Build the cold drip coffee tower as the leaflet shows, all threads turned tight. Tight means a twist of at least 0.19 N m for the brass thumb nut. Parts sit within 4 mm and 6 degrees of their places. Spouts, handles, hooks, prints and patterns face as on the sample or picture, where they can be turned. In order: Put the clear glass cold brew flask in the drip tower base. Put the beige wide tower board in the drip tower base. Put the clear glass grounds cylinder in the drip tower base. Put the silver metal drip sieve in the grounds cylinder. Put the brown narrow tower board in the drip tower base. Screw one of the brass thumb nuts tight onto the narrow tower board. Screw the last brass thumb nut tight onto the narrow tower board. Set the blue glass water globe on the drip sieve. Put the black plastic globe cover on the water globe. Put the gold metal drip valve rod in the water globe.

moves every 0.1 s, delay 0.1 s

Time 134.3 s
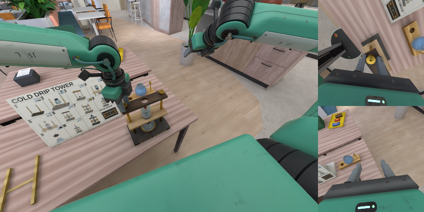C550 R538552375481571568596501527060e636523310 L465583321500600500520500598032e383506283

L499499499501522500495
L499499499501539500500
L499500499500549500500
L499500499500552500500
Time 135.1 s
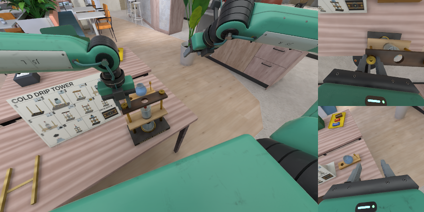C550 R538552375481571568596501527060e637523310 L465583321500600500596500527027e380516286

L500500499499554500500
L500500499499554500500e499513505
L500500499500554500500
L500500499500553499500
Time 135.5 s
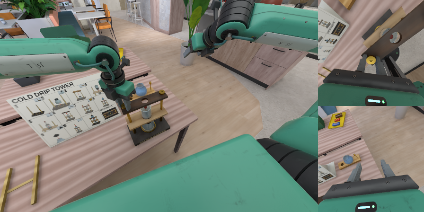C550 R538553375481571568596501526060e637523310 L465583321500600499587500450027e379523288

L500500499500554499500
L500500499500554499500
L500500499500553500500e500512504
L501500499500554500500
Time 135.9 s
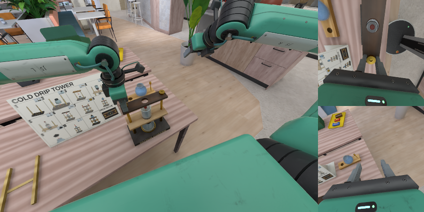C550 R538553375481571568596501527060e637524310 L465583321500600500526500403027e378529289

L501500499499554500500
L501500498499553500500
L501500498499553499500e500509502
L500500498499554499500
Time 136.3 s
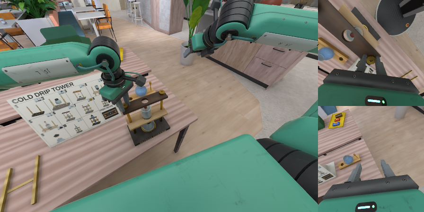C550 R538553375481571568596501527060e637524310 L465583321499600500449500414027e378534291

L500500498500554500500
L500500498500554500500
L500500498499554500500
L500500498499553500500
